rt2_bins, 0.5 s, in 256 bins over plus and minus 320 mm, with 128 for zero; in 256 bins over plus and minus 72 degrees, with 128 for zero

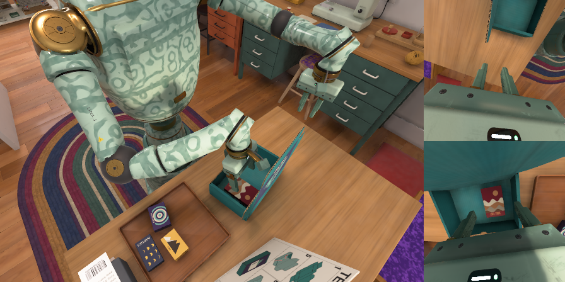R 489 -82 128, 21 3 -98, 5 -100 -2, 84. L 534 190 234, -1 -10 -99, -100 -1 1, 30. Base. Camera 630 -404 746, -39 47 -79, 77 63 0

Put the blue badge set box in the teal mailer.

0 114 77 129 128 127 178 59 128 128 128 128 128 128 185 128 128 128
